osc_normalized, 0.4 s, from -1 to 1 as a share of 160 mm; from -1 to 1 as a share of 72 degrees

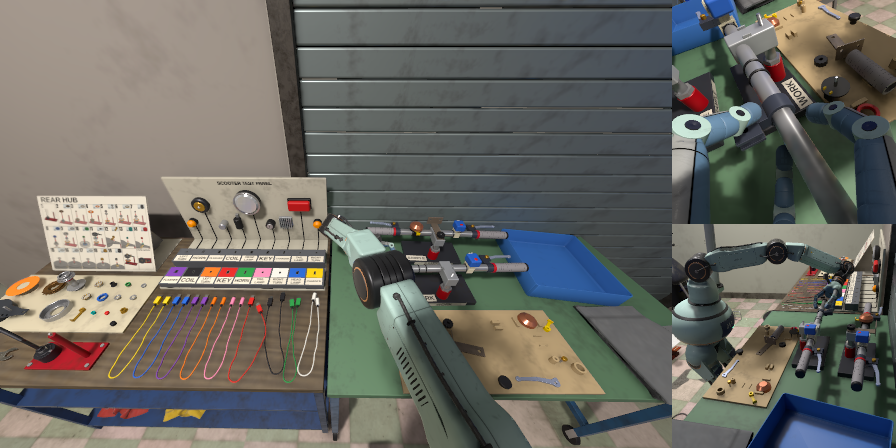R 562 -6 123, -33 -83 -46, -57 56 -60, 47, tips 0 -32 146, 27 16 147, -27 16 146. Base. Camera 57 207 740, 77 -2 -64, -3 -100 0

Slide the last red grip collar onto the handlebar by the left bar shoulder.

[0.059, 0.147, 0.077, 0.003, 0.007, -0.001, 0.33, 0.000, 0.000, 0.000, 0.000, 0.000, 0.000, 0.000, 0.000, 0.000, 0.000, 0.000, 0.000]
